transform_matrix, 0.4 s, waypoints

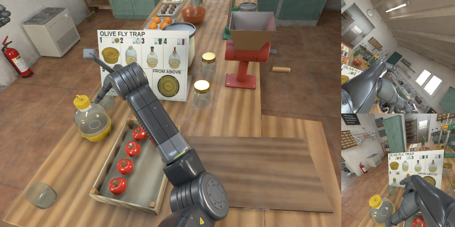R 584 30 261, 2 73 -69, 100 -2 0, 72, tips 15 -13 123, 15 106 124, 7 43 74, -10 41 65, -21 39 59. L 508 222 506, -11 -99 7, -94 9 -32, 96, tips 15 12 123, 21 -106 124, 4 -106 125, -13 -107 122, -28 -104 102. Camera 127 -317 681, 65 20 -74, 20 -98 -10
right matrix: 0.011 1.000 0.017 0.584 0.688 -0.020 0.726 0.030 0.726 0.004 -0.688 0.261; gripper: 0.072; thumb: 0.015 -0.013 0.123; index: 0.015 0.106 0.124; middle: 0.007 0.043 0.074; ring: -0.010 0.041 0.065; little: -0.021 0.039 0.059
left matrix: -0.316 -0.942 -0.115 0.508 0.102 0.086 -0.991 0.222 0.943 -0.325 0.069 0.506; gripper: 0.096; thumb: 0.015 0.012 0.123; index: 0.021 -0.106 0.124; middle: 0.004 -0.106 0.125; ring: -0.013 -0.107 0.122; little: -0.028 -0.104 0.102

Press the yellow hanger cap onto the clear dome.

right matrix: 0.010 1.000 0.015 0.584 0.689 -0.018 0.725 0.028 0.725 0.003 -0.689 0.261; thumb: 0.015 -0.012 0.123; middle: 0.007 0.044 0.073; ring: -0.010 0.040 0.065; little: -0.021 0.040 0.059
left matrix: -0.315 -0.942 -0.115 0.508 0.102 0.087 -0.991 0.222 0.943 -0.324 0.068 0.505
